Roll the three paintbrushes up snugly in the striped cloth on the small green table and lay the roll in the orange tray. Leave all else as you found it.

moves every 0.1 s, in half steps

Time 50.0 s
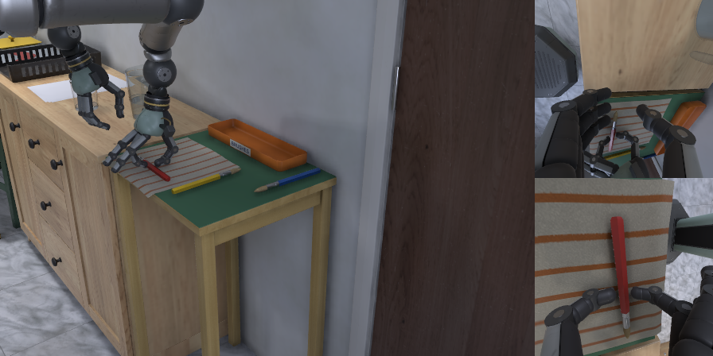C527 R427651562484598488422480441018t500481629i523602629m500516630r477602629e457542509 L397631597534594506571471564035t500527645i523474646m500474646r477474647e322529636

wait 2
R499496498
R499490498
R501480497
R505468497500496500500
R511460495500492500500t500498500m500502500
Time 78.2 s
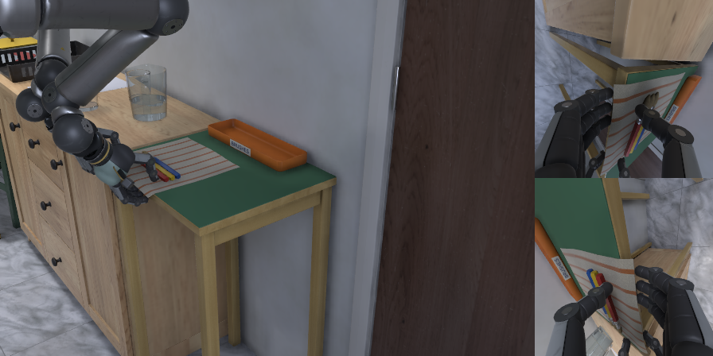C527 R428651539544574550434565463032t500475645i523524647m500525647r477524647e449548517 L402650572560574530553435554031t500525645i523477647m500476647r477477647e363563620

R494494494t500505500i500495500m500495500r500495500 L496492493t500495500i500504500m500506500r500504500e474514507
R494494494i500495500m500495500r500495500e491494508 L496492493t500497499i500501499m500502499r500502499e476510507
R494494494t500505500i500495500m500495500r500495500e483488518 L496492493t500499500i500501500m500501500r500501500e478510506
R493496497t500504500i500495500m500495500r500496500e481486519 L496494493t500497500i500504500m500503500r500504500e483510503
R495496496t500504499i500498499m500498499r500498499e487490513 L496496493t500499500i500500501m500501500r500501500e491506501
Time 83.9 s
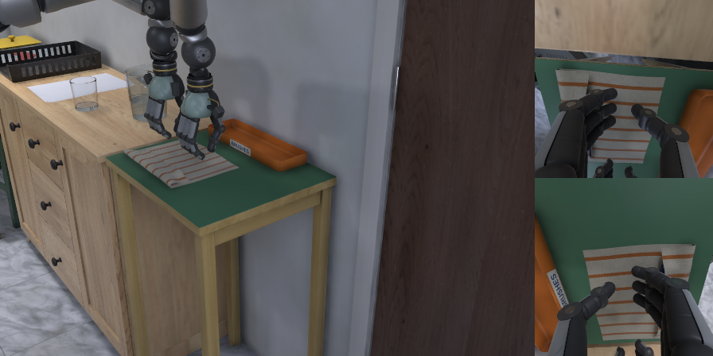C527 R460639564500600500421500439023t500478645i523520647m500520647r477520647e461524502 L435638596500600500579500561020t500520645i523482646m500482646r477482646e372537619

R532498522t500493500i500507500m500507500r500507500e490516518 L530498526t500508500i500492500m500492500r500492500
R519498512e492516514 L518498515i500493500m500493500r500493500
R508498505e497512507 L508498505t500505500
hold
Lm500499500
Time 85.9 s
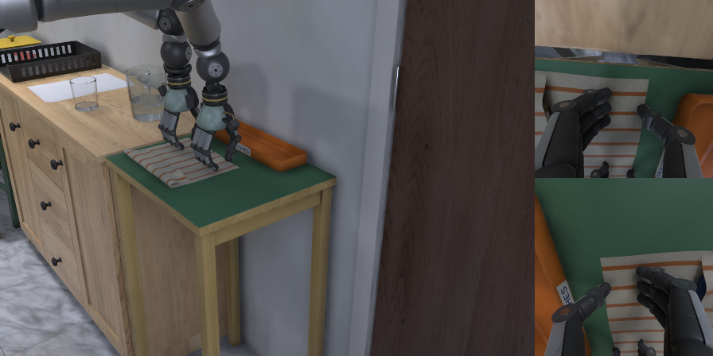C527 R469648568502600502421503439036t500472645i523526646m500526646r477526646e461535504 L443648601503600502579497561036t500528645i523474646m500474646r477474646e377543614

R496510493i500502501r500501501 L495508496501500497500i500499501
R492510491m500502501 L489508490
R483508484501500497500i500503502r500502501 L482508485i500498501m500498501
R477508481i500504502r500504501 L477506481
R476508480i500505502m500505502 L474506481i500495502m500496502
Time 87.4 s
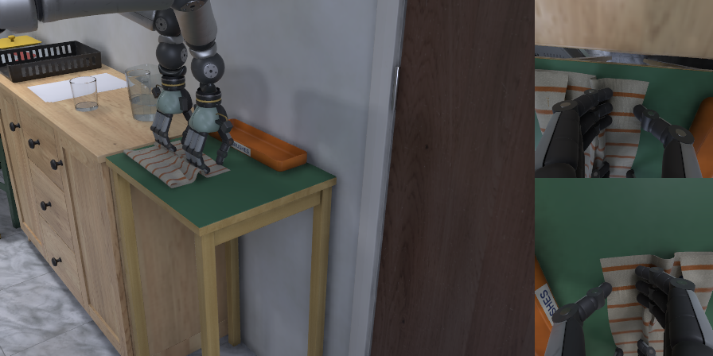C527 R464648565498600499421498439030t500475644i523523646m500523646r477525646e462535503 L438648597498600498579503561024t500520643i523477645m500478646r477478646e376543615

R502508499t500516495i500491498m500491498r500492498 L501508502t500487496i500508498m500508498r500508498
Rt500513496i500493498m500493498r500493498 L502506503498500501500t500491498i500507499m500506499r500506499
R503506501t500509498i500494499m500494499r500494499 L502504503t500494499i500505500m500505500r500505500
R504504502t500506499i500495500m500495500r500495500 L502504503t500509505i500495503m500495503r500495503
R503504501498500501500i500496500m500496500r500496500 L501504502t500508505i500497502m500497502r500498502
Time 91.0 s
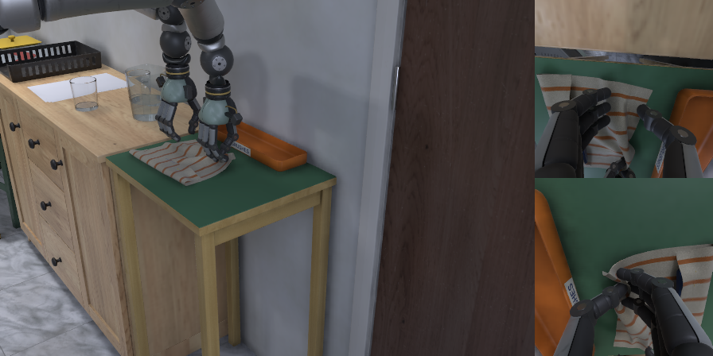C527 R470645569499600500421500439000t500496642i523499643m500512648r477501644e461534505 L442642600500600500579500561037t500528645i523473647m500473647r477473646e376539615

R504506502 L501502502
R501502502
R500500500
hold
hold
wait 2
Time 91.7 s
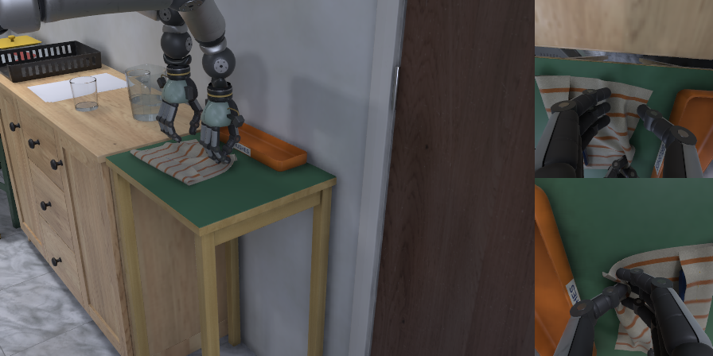C527 R471646570500600500421500439000t500496642i523499643m500512648r477501644e460535506 L442642601500600500579500561038t500528645i523473647m500473647r477473646e377539615

L501504495502500499500
L504510491503500498500
L506516487502500496500
L508520483502500496500
R498498497 L506522487502500496500
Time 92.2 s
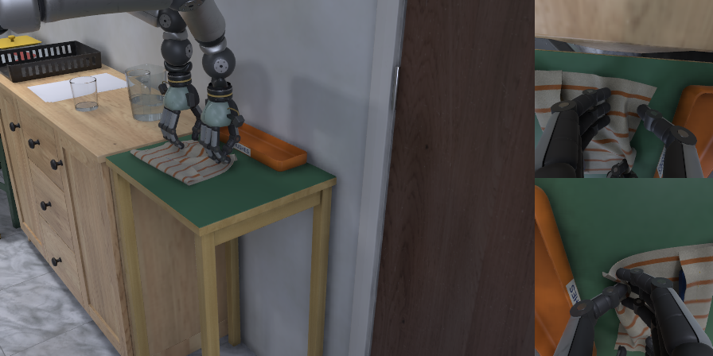C527 R471646570500600500421500439000t500496642i523499643m500512648r477501644e460535506 L444646598502600502579497561038t500528645i523473647m500473647r477473646e378541614

R495498496 L502518492
R494498494 L498510497
R491498494 L495506496
R491498494 L491506494
R493498492 L487506489
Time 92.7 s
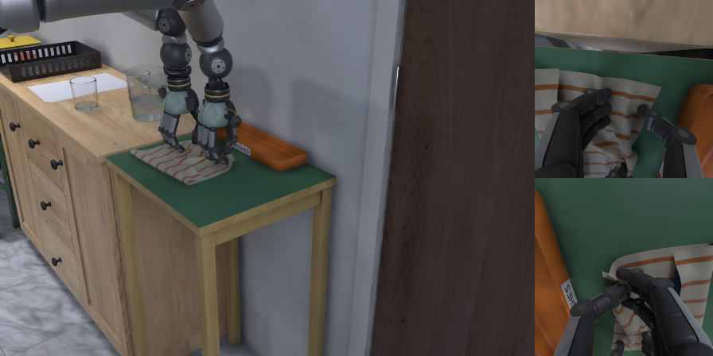C527 R469646568500600500421500439000t500496642i523499643m500512648r477501643e461535505 L444648597503600502579496561036t500528645i523475646m500475646r477474646e378542613

R493498492 L480506486i500498501r500499501
R491498494 L479506485i500497501m500497501
R492498495 L483506487r500498501
R495498496 L487506489i500496502m500496501r500497501
R498498497 Li500495502r500496501
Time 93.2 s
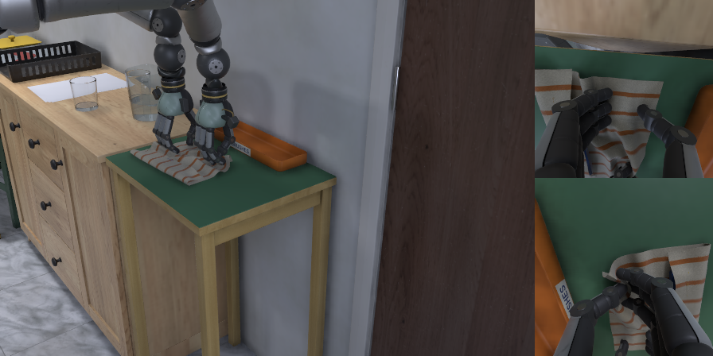C527 R468646567500600500421500439000t500496642i523499643m500512648r477501643e461534503 L441648595503600502579496561036t500528645i523475646m500475646r477475646e376543615

L493506497m500495501
Li500494502m500496502r500496501
Li500494502m500496502r500496501
Li500493501r500496501
L495502499i500493501m500496501
L497498499498500504500
L505496504495500508500i500496501
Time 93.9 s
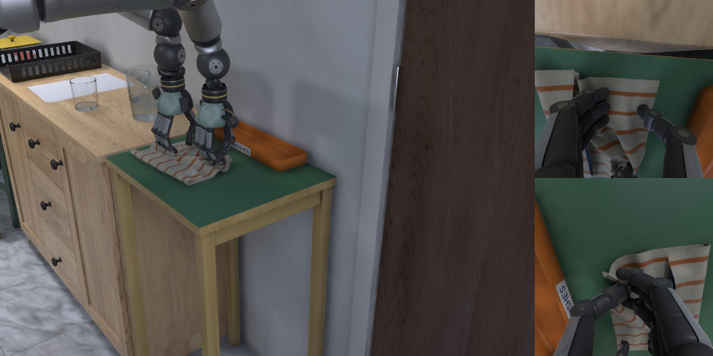C527 R468646567500600500421500439000t500496642i523499643m500512648r477501643e461534503 L440648595502600501579498561039t500528645i523470647m500472647r477471647e377542615

L510494508494500509500i500499501r500501500
L510498508494500506500i500503499m500502499r500502499
L509506506i500504499
L504510502498500501500i500504499
L499510498r500501500
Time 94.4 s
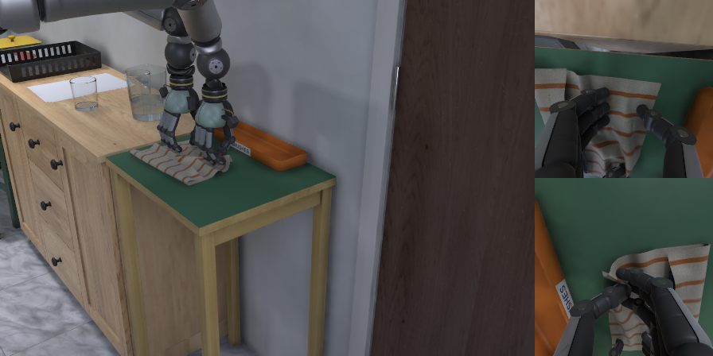C527 R468646567500600500421500439000t500496642i523499643m500512648r477501643e461534503 L443648597497600497579504561037t500527644i523472647m500472647r477472646e380543612

Lm500501500
Lt500503501
hold
Lt500504502
L496508498
L496504498t500505502
L499498498
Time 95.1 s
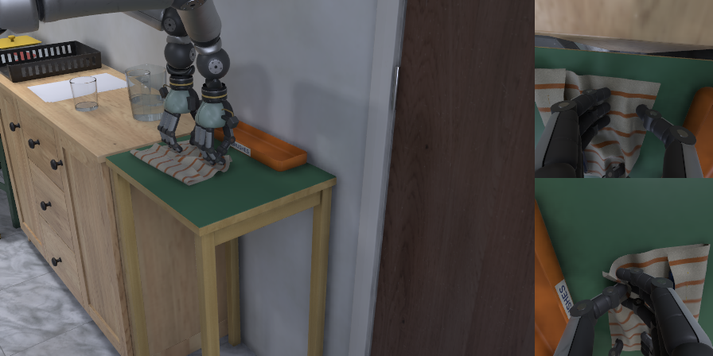C527 R468646567500600500421500439000t500496642i523499643m500512648r477501643e461534503 L443648597497600497579504561036t500527645i523473647m500473647r477473646e380543612

L503494501501500502500t500505502
L505492504
L505498504502500499500
L505506504t500499499
L501510502t500498499
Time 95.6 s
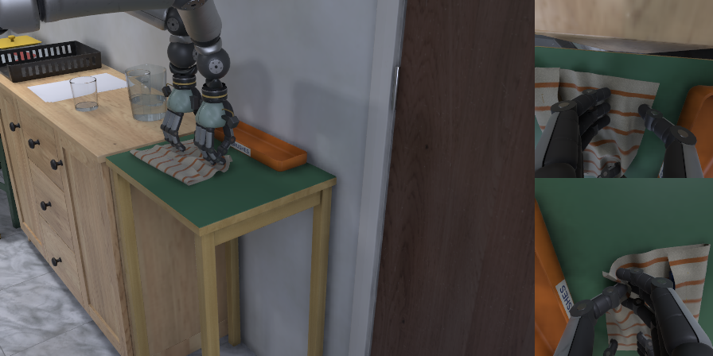C527 R468646567500600500421500439000t500496642i523499643m500512648r477501643e461534503 L445648598498600499579503561039t500529645i523473647m500473647r477473646e381543611

L498512501
Lt500499500
Lt500499500i500502500m500502500r500501500
Lt500498500
Lt500492498i500505499m500505499r500504499
Lt500486496i500508498m500507498r500508498
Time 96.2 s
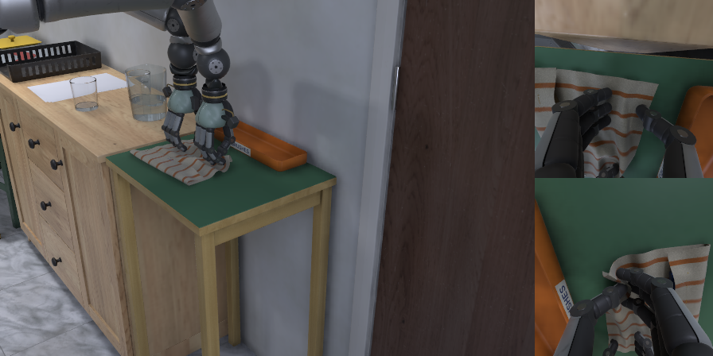C527 R468646567500600500421500439000t500496642i523499643m500512648r477501643e461534503 L446648599498600499579502561031t500525643i523476646m500476646r477475646e381543610

Lt500485496i500508498m500508498r500508498
Lt500488497i500507499m500506499r500507499
L497506499498500501500t500492498i500506499m500506499r500506499
Lt500494499i500505500m500505500r500505500
L499504498t500495499i500505500m500505500r500505500
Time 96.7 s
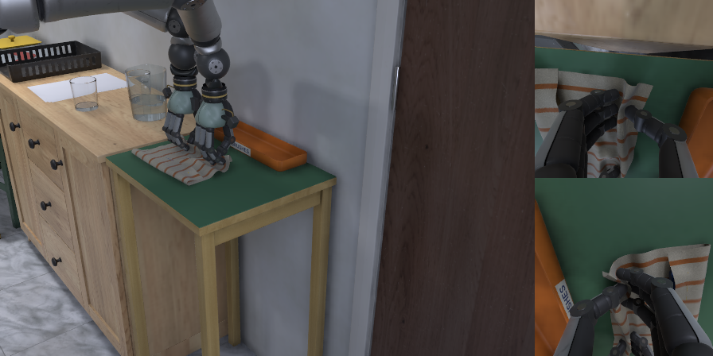C527 R468646567500600500421500439000t500496642i523499643m500512648r477500643e461534503 L445649598497600498579504561007t500510640i523485644m500485644r477485644e382544610

Lt500496499i500504500m500504500r500504500
L499504498500500500500t500496499i500504500m500504500r500504500
Lt500496500i500503500m500503500r500503500
Li500503500m500503500r500503500
L497504499500500500500
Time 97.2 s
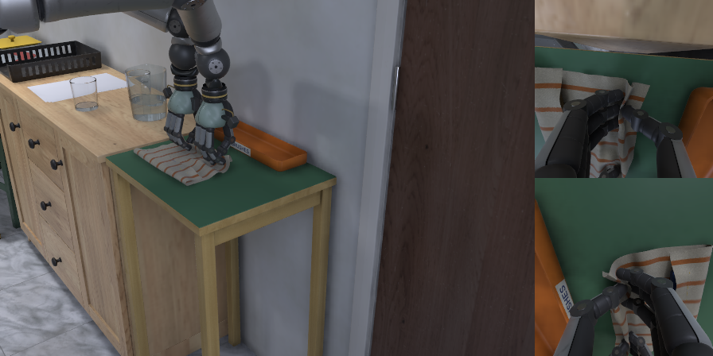C527 R468646567500600500421500439000t500496642i523499643m500512648r477500643e461534503 L445649598497600498579504561000t500506640i523490644m500489644r477490644e382544610

Li500502500m500503500r500502500
Lt500496499i500503500m500505500r500502500
L497504499r500502500
L497502499t500495499r500502500
L496498498i500502500m500506499r500502500
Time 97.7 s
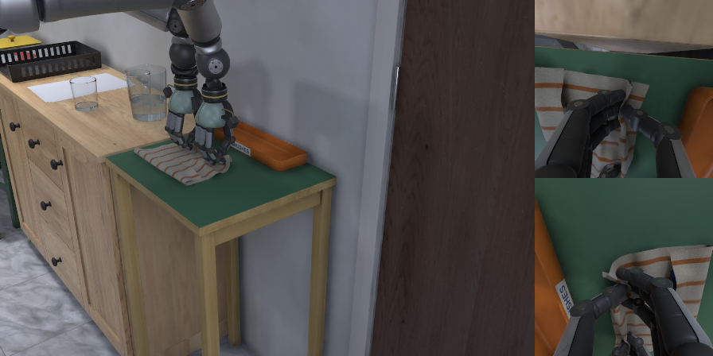C527 R468646567500600500421500439000t500496642i523499643m500512648r477500643e461534503 L445648598496600497579504561000t500506641i523493644m500489645r477493644e382544610

L495492496502500496500t500494498i500502500r500503500
L495484496i500502500m500507498
L492476495502500496500t500493497i500502500m500508498
L491476494502500496500i500502500m500509498r500502500
L494482494t500493497
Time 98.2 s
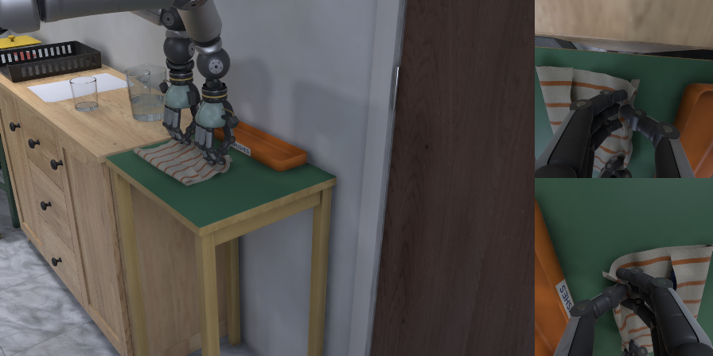C527 R468646567500600500421500439000t500496642i523499643m500512648r477500643e461534503 L444644597500600499579501561000t500505641i523496644m500488646r477496644e379541613

L496488498502500499500t500492497i500502500m500510497r500502500
L496492498
Lr500502499
Lt500491496i500502499m500511496r500502499
Lr500502499
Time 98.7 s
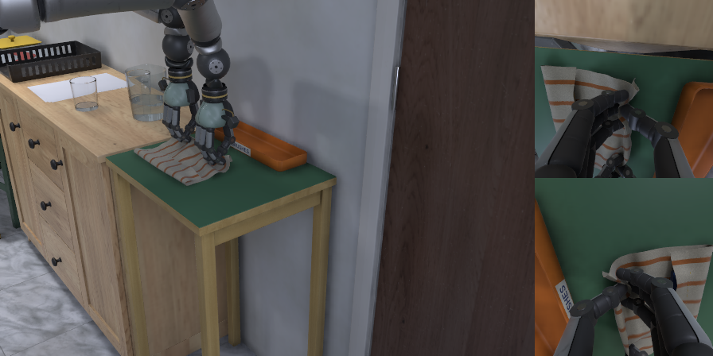C527 R468646567500600500421500439000t500496642i523499643m500512648r477500643e461534503 L444643597500600500579500561000t500504642i523497644m500488647r477497644e378540613

Lm500512496
Li500501500
Lr500502500
R496492498 L496496498
R494484494501500497500 L492490495502500499500i500501500
R490470492 L488480491502500496500t500491495m500513496
R486460488502500496500 L483472487502500496500
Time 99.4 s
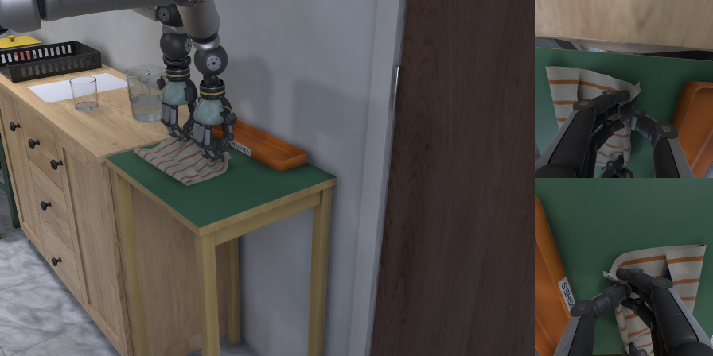C527 R467643567501600500421501439000t500496642i523499643m500512648r477500643e462532502 L442641596501600501579499561000t500504642i523499643m500488647r477498644e377539615

R482452485504500495500 L476466484504500495500i500501500
R476448480504500495500 L473464479504500495500t500490495r500502499
R470452474504500495500 L467466476504500495500e480476517
R463460471504500495500 L463470473506500494500
R458472465505500492500 L459478471506500494500
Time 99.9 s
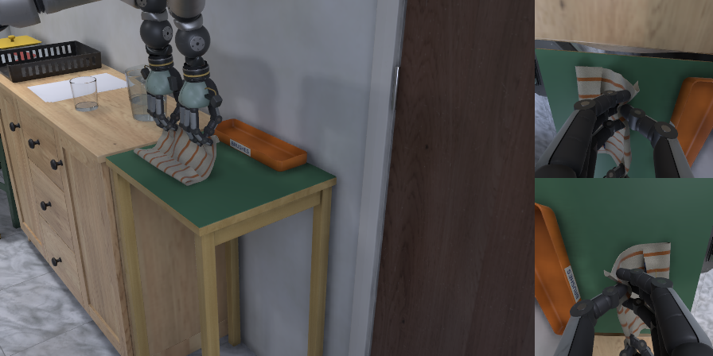C527 R460631561506600505421507439000t500496642i523499643m500512648r477501643e466523494 L435632591506600505579492561000t500504642i523500643m500488648r477499644e371533620

R453482461505500492500 L455486469506500494500
R451492462504500495500e506488482 L456492470503500493500
R452500459504500495500e503492489 L455500469503500493500
R454512463504500495500 L458510469504500495500e495496503
R455520464 L461518470e503488498
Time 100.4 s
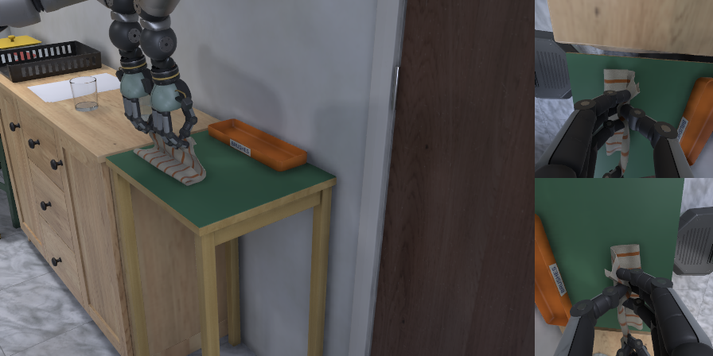C527 R447630551512599509422515439000t500496642i523499643m500512648r477501643e468520489 L423632583512599509578485560000t500504642i523500643m500488648r477499644e366532623

R461528467 L467522473502500499500e509498495
R467534473500500500500 L469528477e505512497
R472536477 L473530479
R477534481 L479528485
R482532485 L483528487
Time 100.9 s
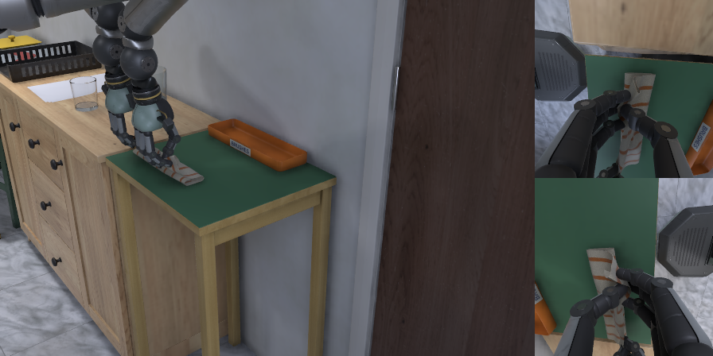C527 R438638545512599509422515440000t500496642i523499643m500512648r477501643e468526491 L416639578513599510578484560000t500504642i523500643m500488648r477499644e367535622

R482532485 L483526487498500501500
R482526485 L482520485
R480520482 L482516485
R479512480 L478512483
R476508480 L474508481
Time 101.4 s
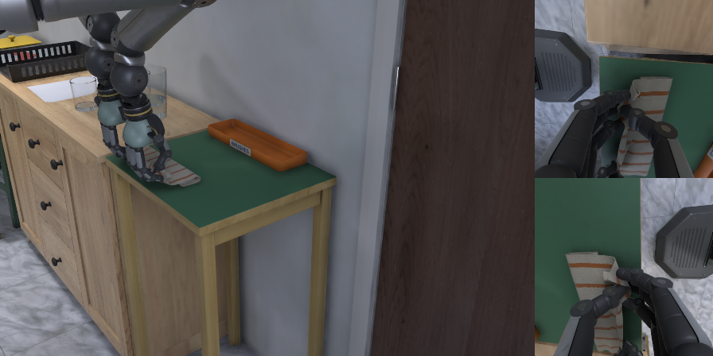C527 R433645541512599509422515439000t500496642i523499643m500512648r477501643e468532492 L411645574512599509578485560000t500504642i523500643m500488648r477499644e368539622

R474506481 L474504481
R476502480 L474502481
R480500482 L478502483
R482500485 L482500485
R486500488 L487500489
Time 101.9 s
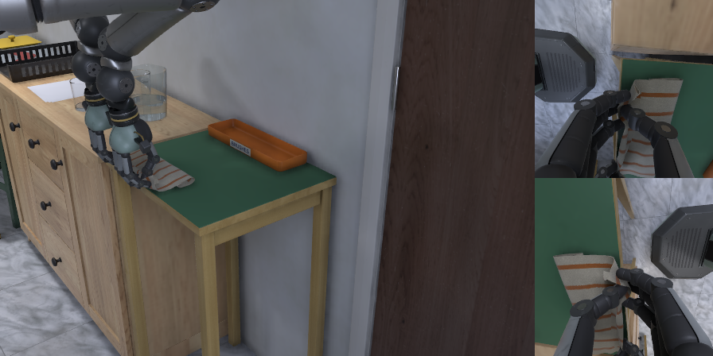C527 R427646536512599509422515440000t500496642i523499643m500512648r477501643e467533493 L405646569512599509579485560000t500504642i523500643m500488648r477499644e368541622

R490500492 L490500492
R495500496
L496498498
hold
hold
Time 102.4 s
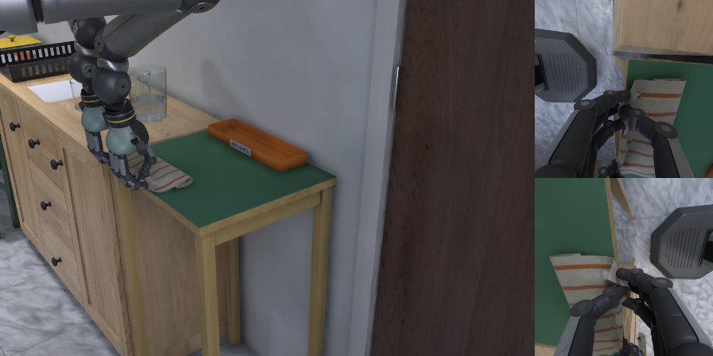C527 R426646535512599509422515439000t500496642i523499643m500512648r477501643e467534494 L403646568512599509579485560000t500504642i523500643m500488648r477499644e368542621

hold
R495498496 L496498498
R493500492 L495500496
R487500489 L491500494
R482500485e496500509 L488500491
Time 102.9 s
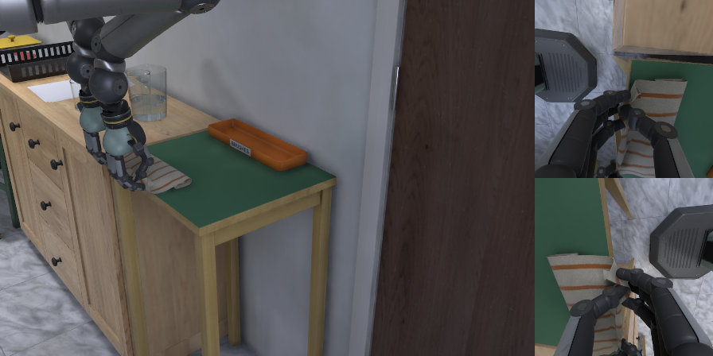C527 R424647534512599509422515439000t500496642i523499643m500512648r477501643e467534494 L402646568512599509578485560000t500504642i523500643m500488648r477499644e369542621

R480500482e496500509 L486502488
R480502482e495502508 L486502488m500513495
R481502484t500504498i500504502m500491496r500504501e497506507 L487500489t500496497i500496501m500509496r500497500
R486502488t500493501i500513503m500499498r500511503 L488500491t500507501i500488503m500501498r500489502
R489502490t500485502i500518503m500505498r500516503 L490502492t500515503i500483503m500495499r500485503
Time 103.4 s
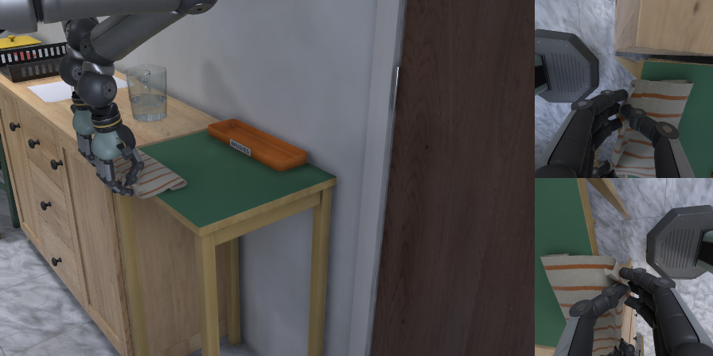C527 R419647530512599509422515439000t500494643i523506645m500511647r477507645e465535497 L399647565512599509579485560000t500507642i523493645m500489647r477493645e369543620

R490500492t500484503i500515502m500507499 L493502492t500516503i500486502m500493499r500487502
R492500495 L494500494
R494500494t500494501m500503500 L491500494t500506500m500497500
R493500492t500498500 L490500492t500502500
R490500492 L490500492
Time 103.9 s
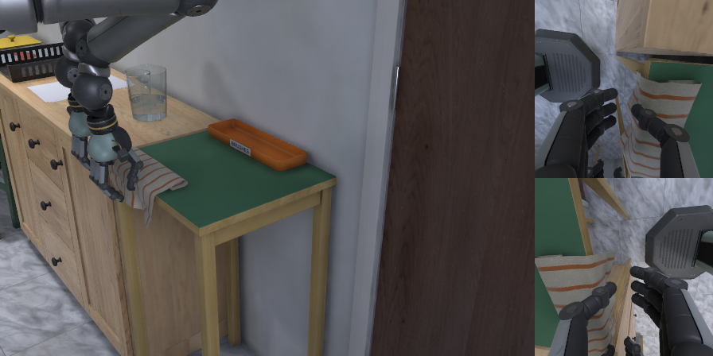C527 R417648529512599509422515439020t500480645i523518647m500518646r477518647e465536497 L397647564512599509579485560020t500520645i523482647m500482646r477482646e370544620

R488498491 L489498490
R488494491498500501500 L488494491
R490486492 L489486493499500503500e504484502
R496476493498500504500 L492476495498500504500
R510472501496500505500 L503472505496500505500
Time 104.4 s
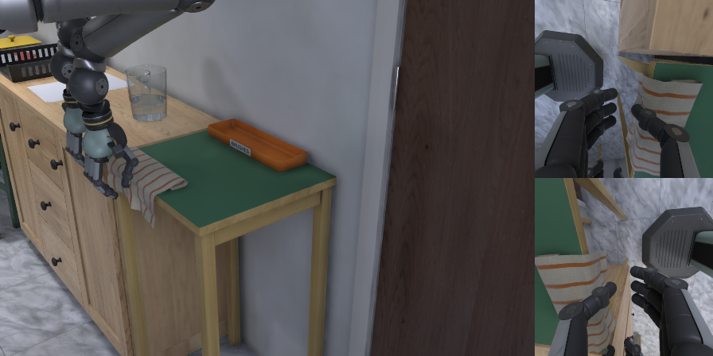C527 R416644527510599508422512439020t500480645i523518647m500518646r477518647e465534498 L395644562510599508579487560020t500520645i523482647m500482646r477482646e371541620

R527472509496500505500 L511470519496500505500
R543476516497500507500 L520476530495500508500
R556482522495500508500 L527484540495500508500
R564488524494500506500 L530488545494500506500
R564488524494500506500e510484470 L530488545494500506500
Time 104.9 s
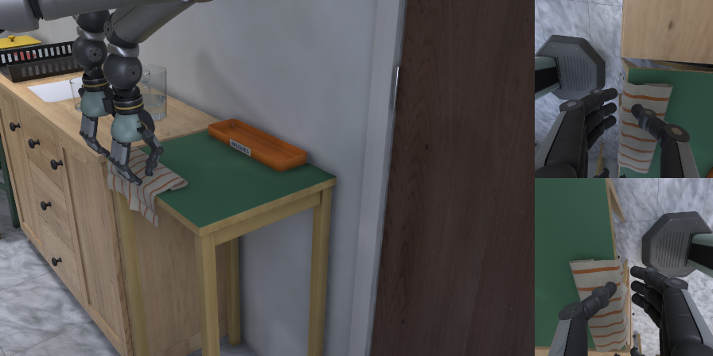C527 R428640532505600503421506439020t500480645i523518647m500518646r477518647e470529487 L401639571505600503579494561020t500520645i523482647m500482646r477482646e363536625

R558490523494500506500e506484480 L528490542496500505500
R549492519496500505500e505490485 L524492535496500505500
R535494511498502504500e504494488 L516492523498500504500
R520496506 L509494515499500503500
R508496502500500500500 L504496507
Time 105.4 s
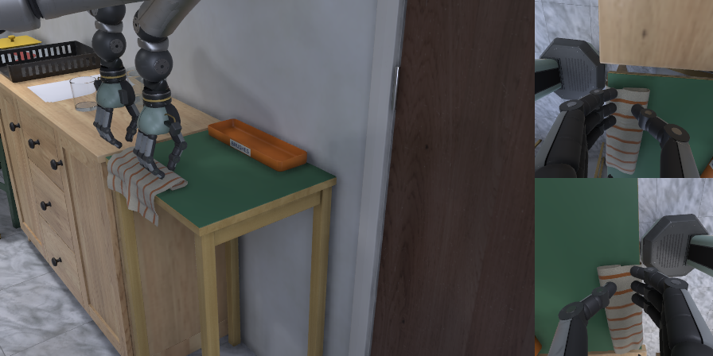C527 R440638536500600500420500439020t500480645i523518647m500518646r477518647e471526483 L407638580500600500579500561020t500520645i523482647m500482646r477482646e360534626

hold
hold
hold
hold
Lt500501501i500498501m500499501r500497501
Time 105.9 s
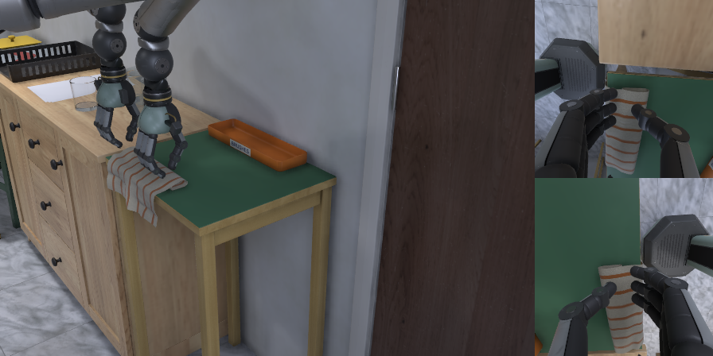C527 R440638537500600500421500439020t500480645i523518647m500518646r477518647e471525483 L407638580500600500579500561020t500520645i523482647m500482646r477482646e360534626

Lt500512504i500483504m500488504r500483504
Lt500528506i500455503m500468505r500455503
Lt500543502i500432490m500453501r500432490
Lt500547496i500441484m500457496r500441484
Lt500533494r500464484
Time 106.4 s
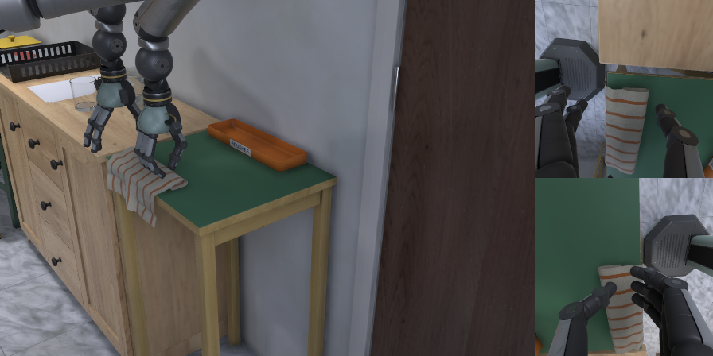C527 R440638536500600500421500439020t500480645i523518647m500518646r477518647e471525483 L407638580500600500579500561112t500564649i523413641m500433649r477414640e361534626

Lt500519495i500484491r500483490
Li500489492r500490493
Li500492493r500492494
Rt500498501i500502501m500502501r500503501 Lt500501499
Rt500487504i500517504m500513504r500518504 Li500497497r500497497
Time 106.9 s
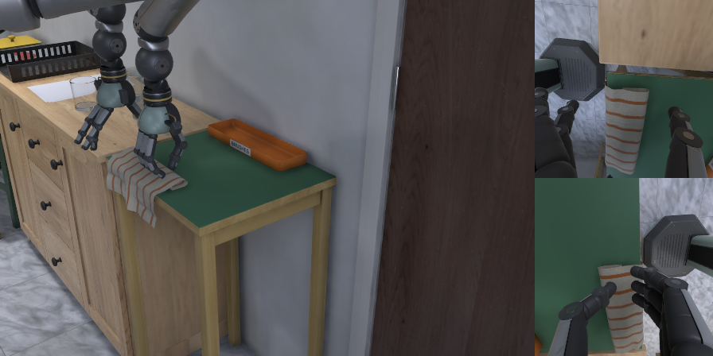C527 R440638536500600500421500439022t500480645i523519647m500519647r477519647e471525483 L407638580500600500579500561126t500575645i523399630m500427647r477399630e361534626

Rt500472506i500545503m500532505r500545502
Rt500457502i500568490m500546501r500568490
Rt500454496i500559484m500543496r500559484
hold
hold
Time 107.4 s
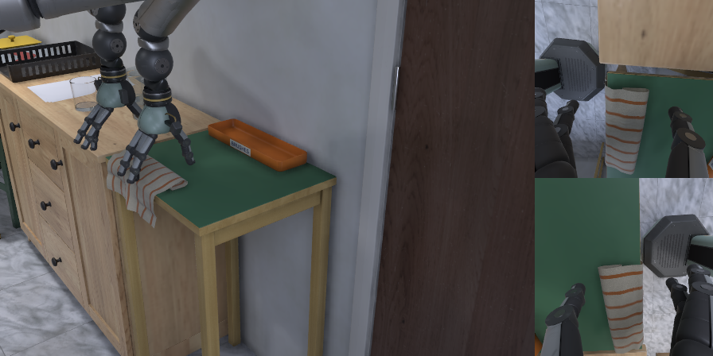C527 R440638536500600500421500439124t500430647i523592637m500571648r477593637e471525483 L407638580500600500579500561126t500575645i523398629m500427647r477398629e361534626

Ri500512491r500512491
hold
Rt500502500m500498500 Lt500497500m500502500
R499500498t500506500m500494500 L499500498t500493500m500506500
Rt500509500i500501499m500491500 Lt500490500m500509500
